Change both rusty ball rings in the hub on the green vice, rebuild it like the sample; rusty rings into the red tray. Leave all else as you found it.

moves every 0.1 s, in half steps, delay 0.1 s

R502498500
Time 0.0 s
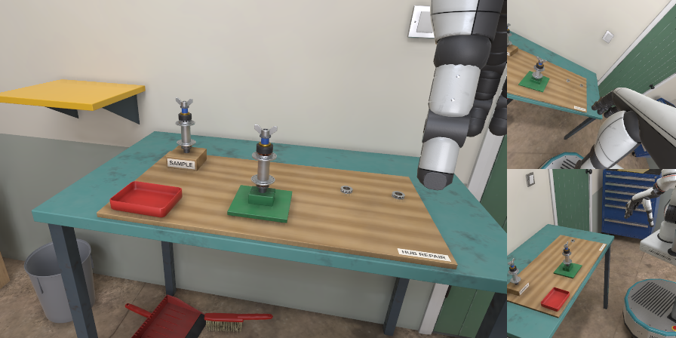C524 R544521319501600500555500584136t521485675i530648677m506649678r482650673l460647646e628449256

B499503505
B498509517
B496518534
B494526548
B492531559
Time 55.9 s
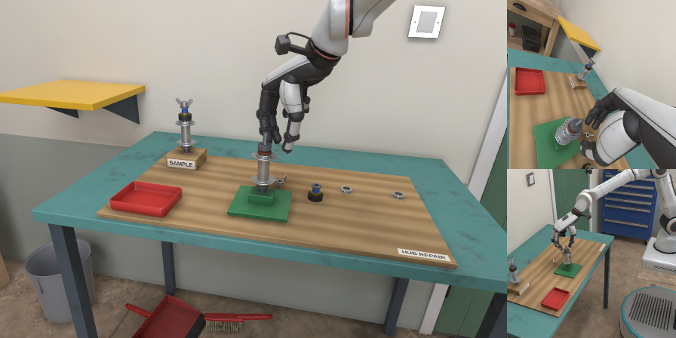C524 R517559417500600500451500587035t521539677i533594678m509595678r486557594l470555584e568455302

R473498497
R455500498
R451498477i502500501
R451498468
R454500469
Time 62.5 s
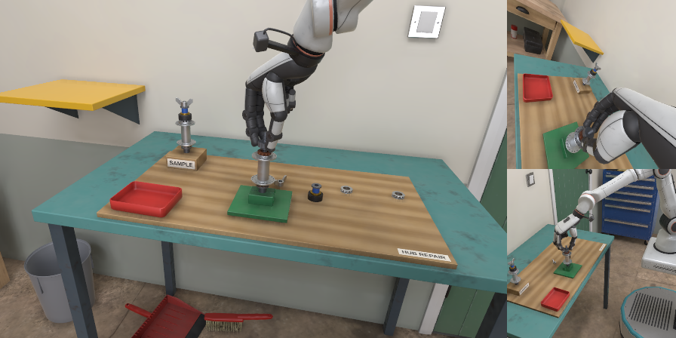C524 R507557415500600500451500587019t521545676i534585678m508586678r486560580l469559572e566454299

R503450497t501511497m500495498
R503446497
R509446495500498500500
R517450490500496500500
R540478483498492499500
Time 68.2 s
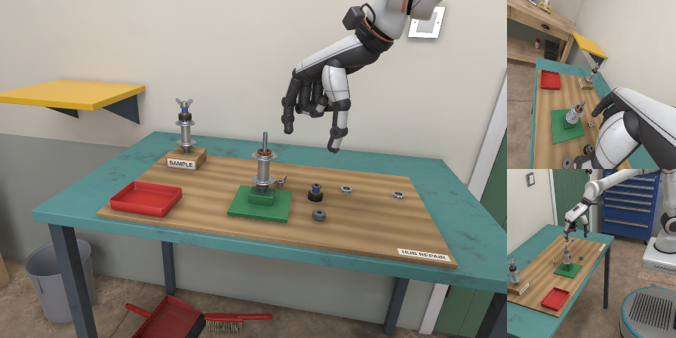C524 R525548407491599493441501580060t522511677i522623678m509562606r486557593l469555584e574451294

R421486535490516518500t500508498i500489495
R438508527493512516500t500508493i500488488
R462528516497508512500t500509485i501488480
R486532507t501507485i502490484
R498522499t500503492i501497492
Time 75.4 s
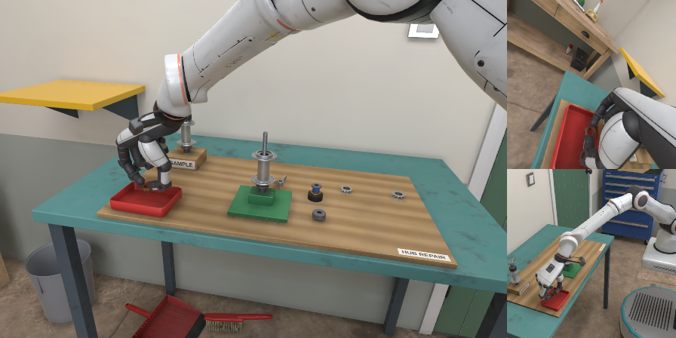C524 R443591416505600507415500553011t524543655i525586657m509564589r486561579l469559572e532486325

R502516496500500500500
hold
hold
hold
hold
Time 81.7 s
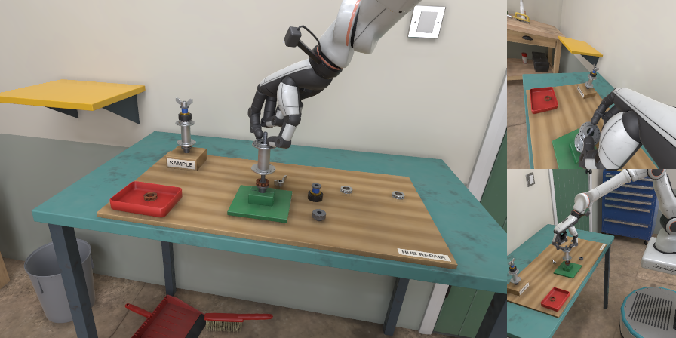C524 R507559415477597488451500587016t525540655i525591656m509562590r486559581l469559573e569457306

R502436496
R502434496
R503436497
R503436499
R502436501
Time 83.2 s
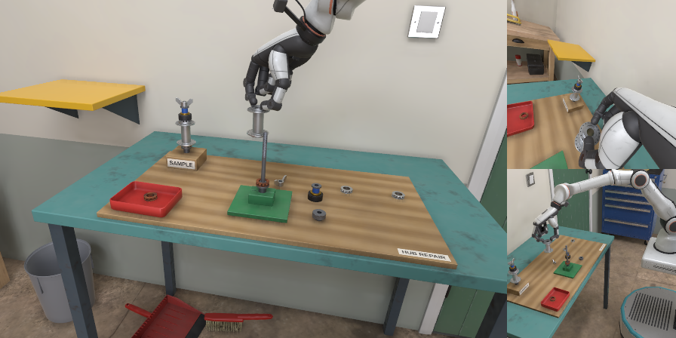C524 R503554443478597486450501587016t525540655i525591656m509563589r486560580l469560572e564472327

R501602518
R500600509
R500582504
R502566501
R503542499
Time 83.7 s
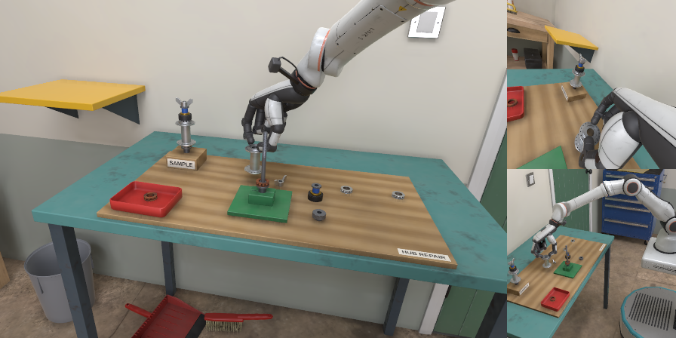C524 R503578446478597487450501587016t525540655i525591656m509563589r486560580l469560572e563480335

R502526496
R502510496
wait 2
R501500498t500506498i501494498
Rt499500500i500499500
Rt500499500i500501500
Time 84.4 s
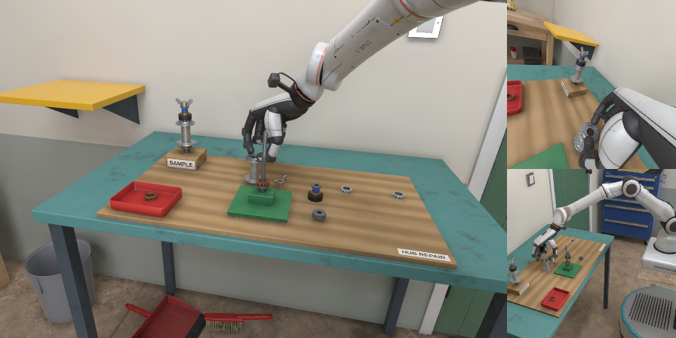C524 R503582446477597487451500587016t525540655i525591656m509563589r486560580l469560572e562481336

Rt500498500i500502500
R502486496t500497500i500503500
R502470496t500496500i500503500
R502448496t499496500i499504500m500499506r500500504l501498504
R502436495i499504500m500498510r500498505l500498504
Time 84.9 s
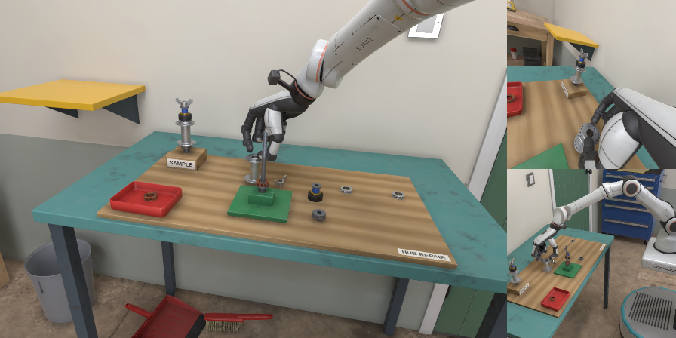C524 R503578446477597487451500587022t524536654i525595656m509563590r486560580l469559572e563479334

R505420485t500499500m500498510r500496506l501497508
R506414472m500500508r500498507l500499505
R507414455t500501500m499501506r500499506l500500504
R509424440r500501505l501500502
R511442424m500500502r500500503l501500502
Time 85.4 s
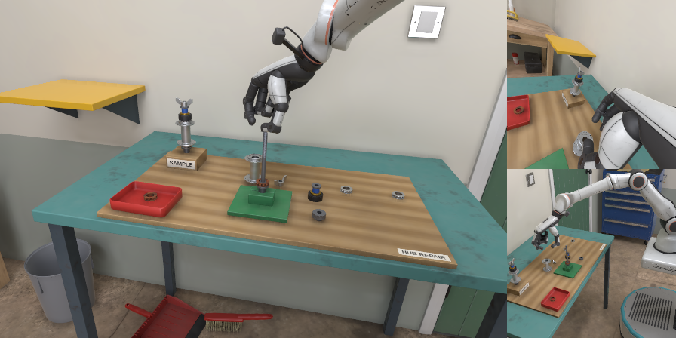C524 R504559441477597488451499587024t524535654i524598656m509562603r486557590l469557581e565470325

R513460414r500500503l501500502
R514476412l500500502
R512486418l500499502
R509500440
R504510465
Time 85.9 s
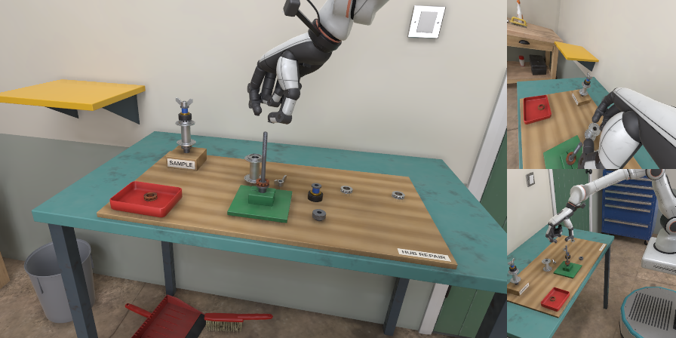C524 R507549418477597489451499587024t524535654i524598656m509562605r486557594l469556584e570455303

R503510484
hold
hold
hold
hold
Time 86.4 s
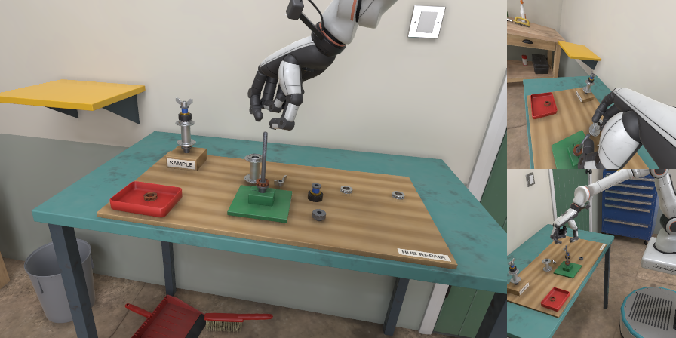C524 R507551415477597487451500587024t524535654i524598656m509562605r486557594l469556584e570455303

hold
hold
R501514498t500501500
R501532498t500504499i500497499m500500499r500500499l501500499
R502556496t500502500i500498500m500500501r499500500l501500500
R501570498t500502500i500498500m499500500
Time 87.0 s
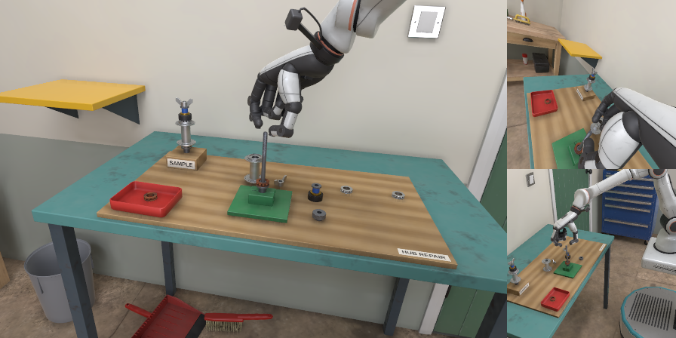C524 R507556415478597487451500587021t524537654i524597656m509562605r486557594l470556584e569456304

R503580499t501506498i501494498m500500497r500501497l500500498
R503582499t500499500i500499500m500501500r501500500l500500501
R503572499t500503499i500496499m500500499r500500498l500500499
R502562496t500498501i500502501m500500502r500500502l500500501
R501544498t500499501i500501501
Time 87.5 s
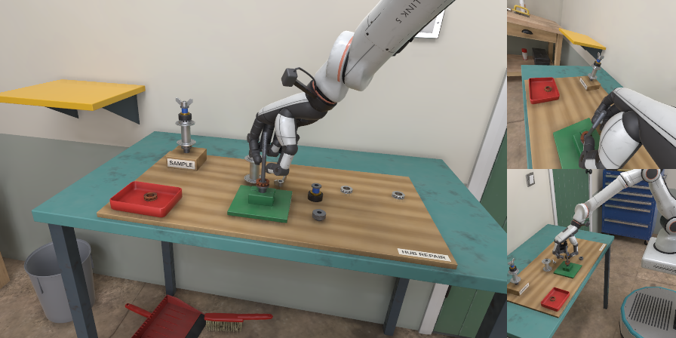C524 R508577415478597487450500587016t524540653i524593655m509562604r486557592l469556584e567460312

R501532498
R501514498
hold
hold
hold
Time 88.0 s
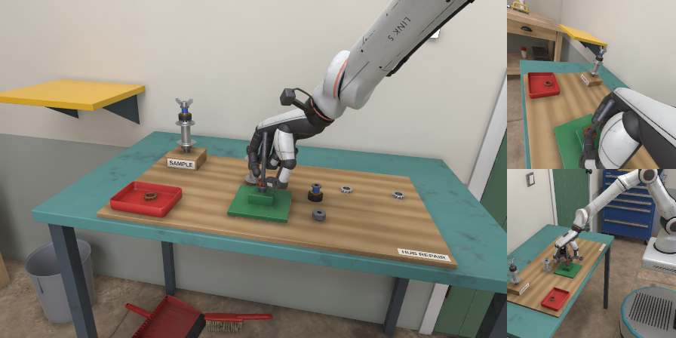C524 R508583415478597487451500587018t524539654i524595656m509562605r486557594l469556584e566462316

R501500498t500503500i500497500
Rt500505500i500495500
Ri500495500
Ri500495500
Rt500497500i501495500
Ri501495500
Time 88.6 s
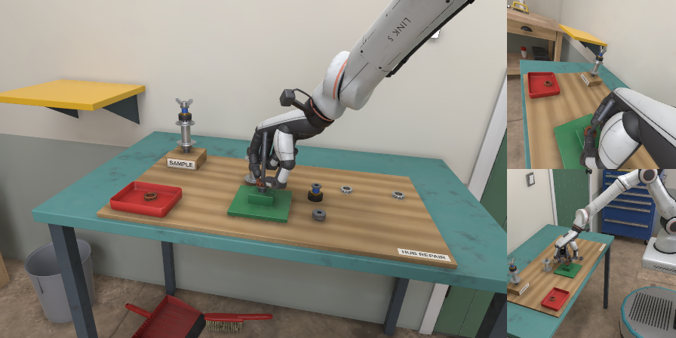C524 R507584415478597487451500587011t524543655i525589657m509562605r486557594l469556584e566462316

Ri501495500
Ri500495500
Rt501505499i500497498r500500499l501500500
Rt501509498i501494496m500500496r500500496l501500497
Rt501512496i502490494m500500495l501501496
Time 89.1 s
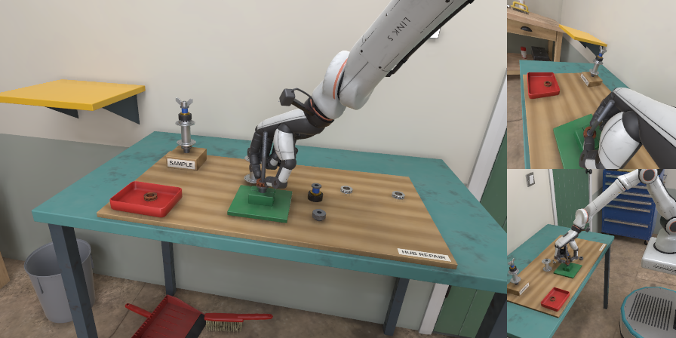C524 R507583415478597487451500587011t524542654i525585657m509562605r486557593l470556584e566462316

Rt501512496i502488494r500500496
R502496496t501513496i502487494m500500495r500500496l501501496
R502480496t501513495r500500496
R502460496m500500496r500501496l501501497
R502442496m500500496r500501496l500501497
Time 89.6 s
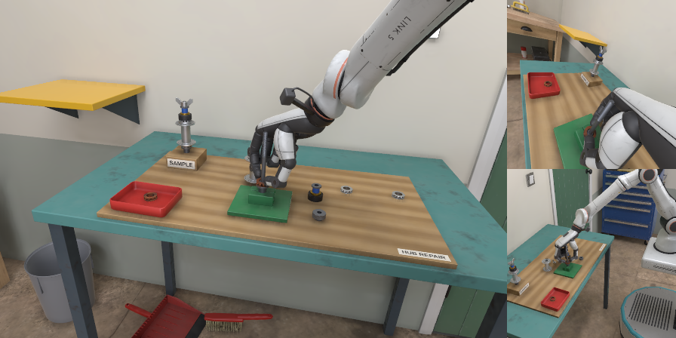C524 R507581415477597487451500587010t524543655i525586658m509562597r486557587l470557578e567461314

R503436499
R503432499m500500496r499501496l500501497
R501434498
R501434498m500501497r499501497l500501498
R502434496
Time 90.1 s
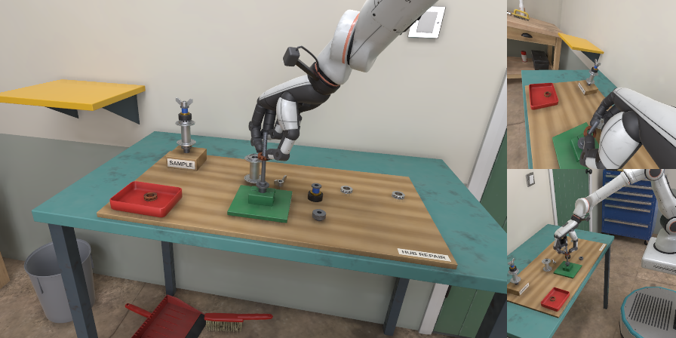C524 R508566415477597488451500587010t524543655i525586658m509562591r486558581l470559574e568458308

R502436496m500502498r500502499
R496436498
R478448495501492498500
R453466493502486496500r500502499l500500499
R426496490502480495500
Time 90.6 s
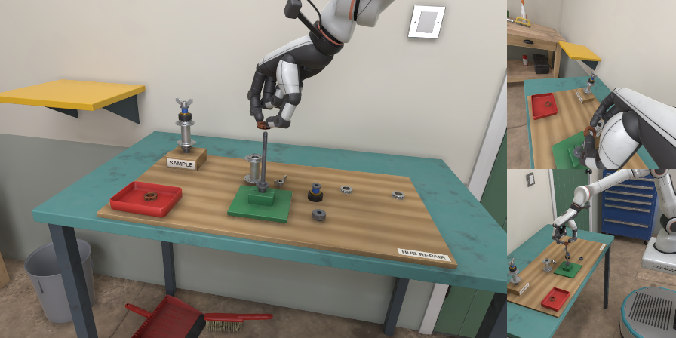C524 R504549414479597487448500585011t524543655i525586658m509564589r486560580l469559573e568456303

R403518486502472495500
R397536486504470495500
R399542486506472496500
R402546485505472498500
R402546485505472498500
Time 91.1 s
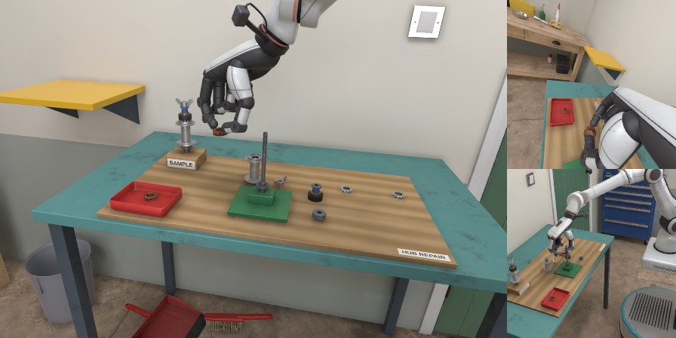C524 R481555412488598486430501571011t524543655i525586658m509564589r486562579l469559572e559461311

R403548486507474499500
R402548485507474499500
R403552486507474499500
R408558486507474499500
R418564488506476501500
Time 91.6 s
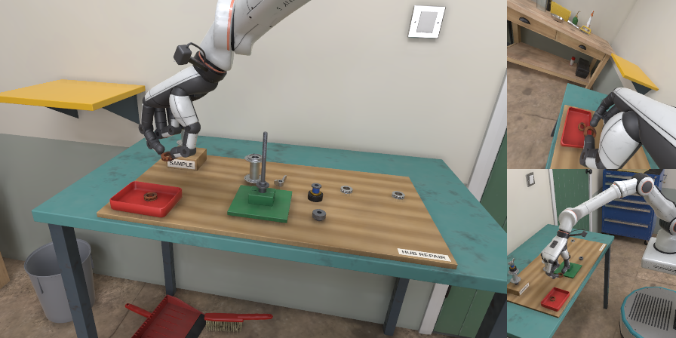C524 R452570408496599489412502548011t524543655i525586658m509564589r486562579l469559572e541477323

R432566490505482502500
R459558493505490502500
R484542497503496503500
R496518498
R500504500501500503500
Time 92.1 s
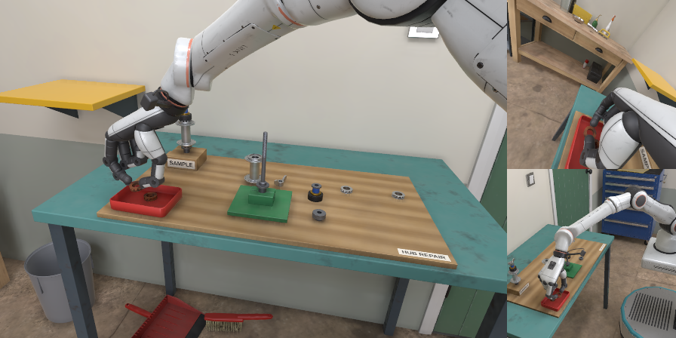C524 R439586406498600491407501537011t524543655i525586658m509564589r486562579l469559572e534487327

hold
hold
R501508498
R501518498
R499526497
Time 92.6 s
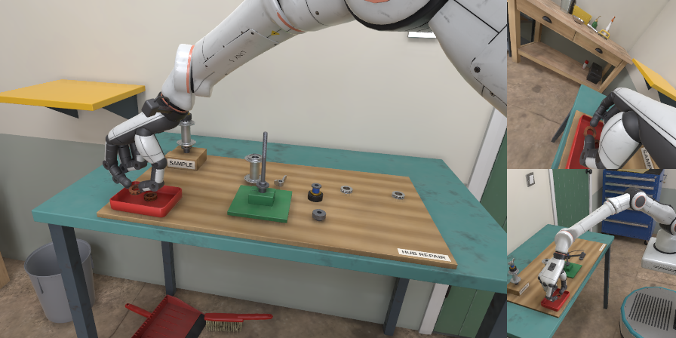C524 R439587407497600491407501537011t524543655i525586658m509564589r486562579l469559572e534487327

R500524500502500501500
R500520500
R501514498
R501506498
hold
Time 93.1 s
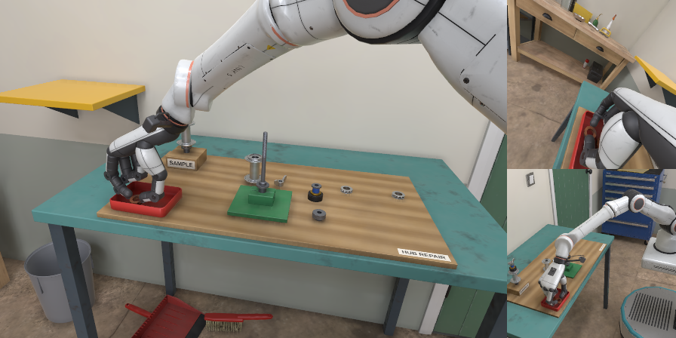C524 R439593407497600492407500537011t524543655i525586658m509564589r486562579l469559572e533490329

hold
Rt501510496i502490496
R502498496t501503499i501497499
Rt500499500i500501500
R501496498t500498500
R503482499t499497500i499503500
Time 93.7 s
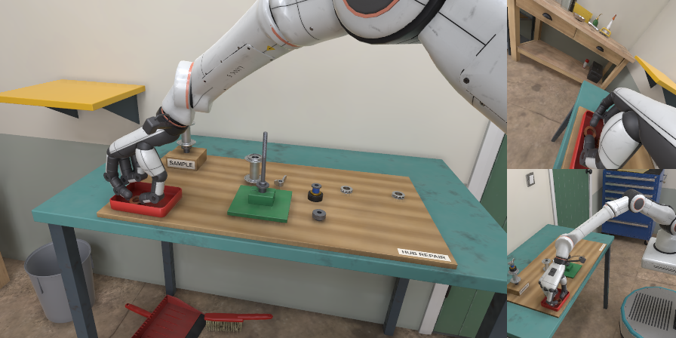C524 R439593407497600492407500537012t524542655i525587658m509564589r486562579l469559572e533490329

R503464497t500496500i499507500m500499505r500499502l500499502
R503444497t500499500i499506499m500499508r500496508l501497508
R507434499i500503499m500499508r500498506l501498505
R519418502500502500500m500500509r500496506l502497505
R531408503497504501500t500501500m500499508r500497505l501498504
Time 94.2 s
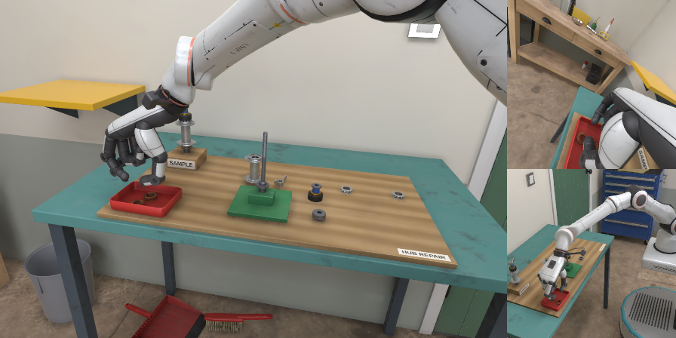C524 R440581407497600492407500537017t524540655i524593657m509563597r486558586l469557578e535486327

R550406506497508501500m500499506
R567416512497510501500m500500503r500500503l501500503
R579432515496510500500r500501502l501500502
R589442517496512500500r500501502l500501502
R596456516496514500500r500501502
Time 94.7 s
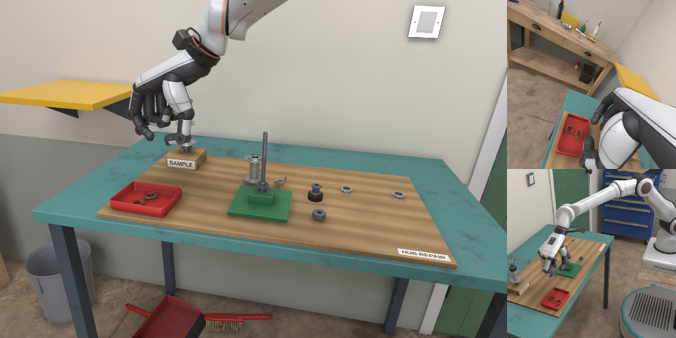C524 R458558411494599490412499547016t524540655i524593657m509562605r486556592l470555583e548471320

R599464517496514500500l500501501
R605472520496514500500
R606478518496516500500
R608484519496516500500
R608488519496516500500
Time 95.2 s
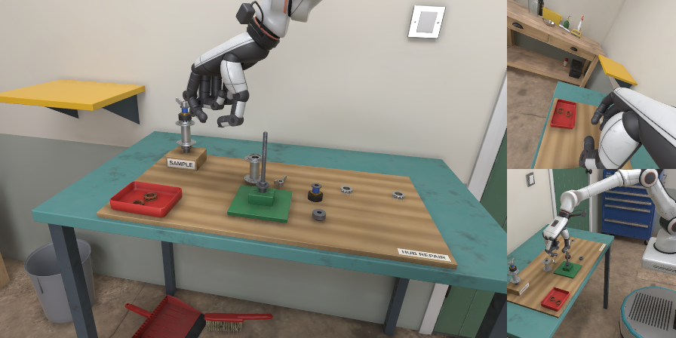C524 R486551416490599488419499559016t524540655i524593657m509562605r486557594l470556584e560463315

R607492520496514500500
R608494519496514500500
R608496519497516501500
R608498519497516501500
R608502519497516503500
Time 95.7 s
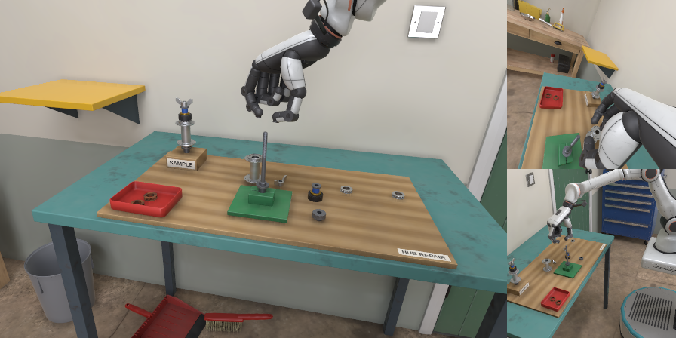C524 R514549422486598487429499571016t524540655i524593657m509562605r486557594l470556584e571460312

R607506520495516502500
R605512520497516501500
R606518518497514501500
R604528517497514501500
R598536516497514501500
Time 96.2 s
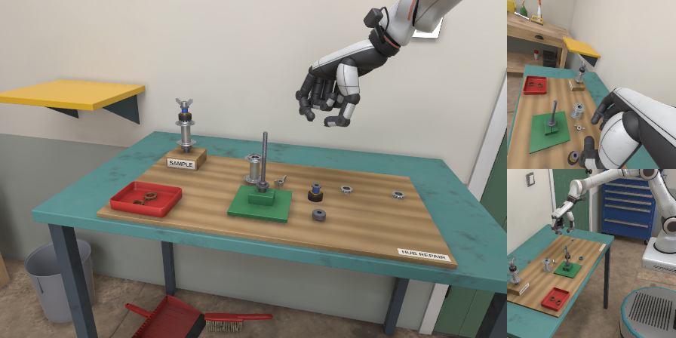C524 R542554428481597486440499580016t524540655i524593657m509562605r486557594l470556584e579460314

R589550515497514501500
R583562514499512502500
R569576513499510502500
R555584509500508500500
R539592506500506500500
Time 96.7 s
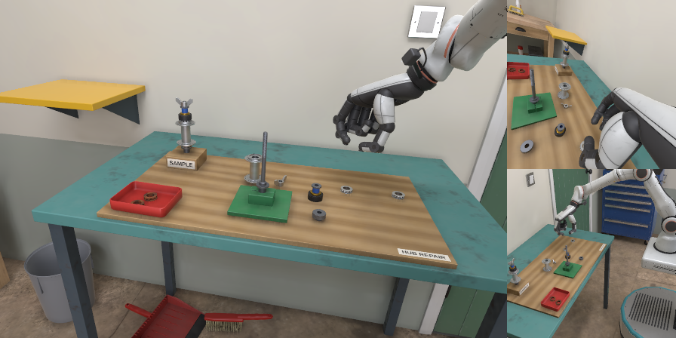C524 R563572432477596486449500586016t524540655i524593657m509562605r486557594l470556584e587466322

R523586503
R511568500501502498500
R503544497
R501518498
hold
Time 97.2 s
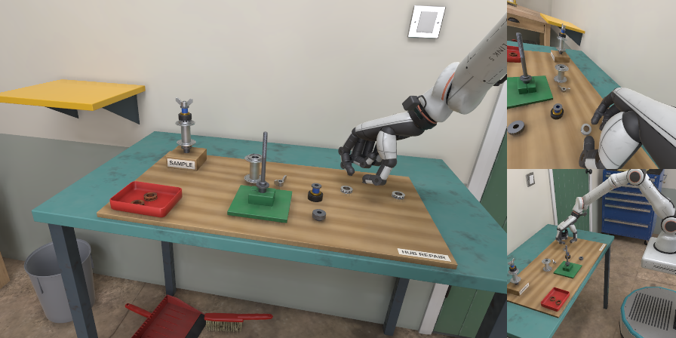C524 R566589432477596486450500587016t524540655i524593657m509562605r486557594l470556584e589472328

hold
hold
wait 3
R489512506t500498500i500502500
R479526513
R477538512
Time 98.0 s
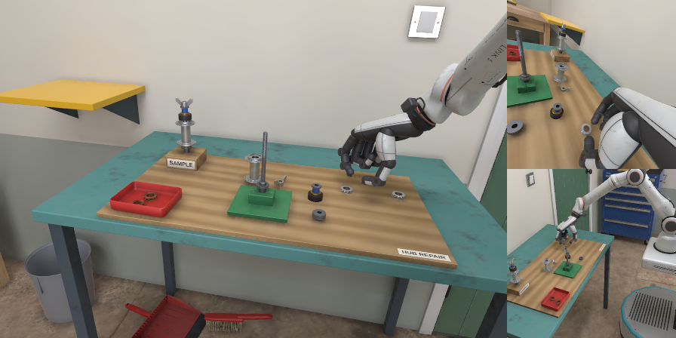C524 R564590434477597487450500587017t524539655i524594657m509562605r486557594l470556584e588474331

R485538509
R492532503
R498522499
R501510498
hold
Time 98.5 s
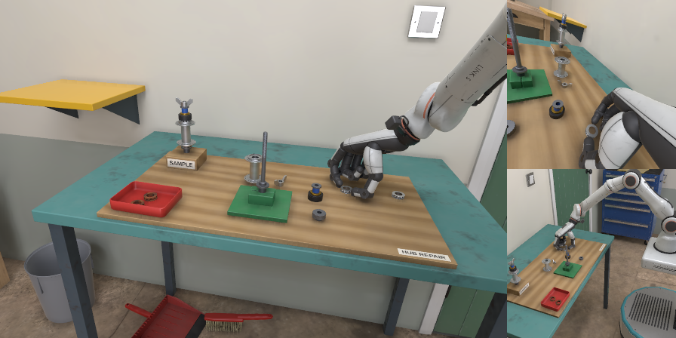C524 R561598435477597487450500587019t524539654i525595657m509562605r486557594l470556584e587477334

Ri499500500
hold
Rt500504500i500497500
R502498496t500505500i501495500
R502494496
R500490500i501495500
R499488502t500497500i499500500
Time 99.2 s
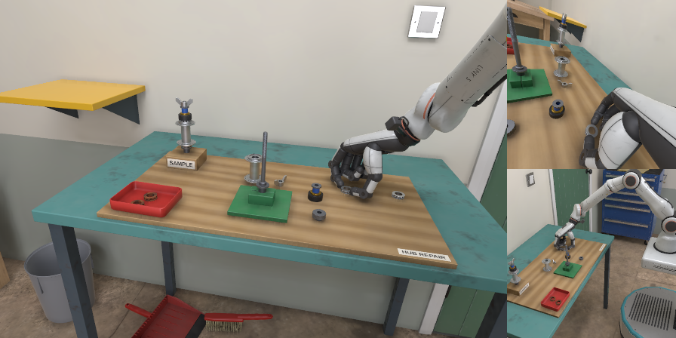C524 R561598435478597487450500587013t525542654i525590656m509562605r486557594l470556584e587477334

R499492502t500501499i500497499m500500499r500500499l500500499
Rt500503499i500496499m500500496r499501496l500500497
Rt500502500i500498500m500500501r500500501l500500501
Rr500500502
Rt501505499i501496498m499500500r500500501l501500500
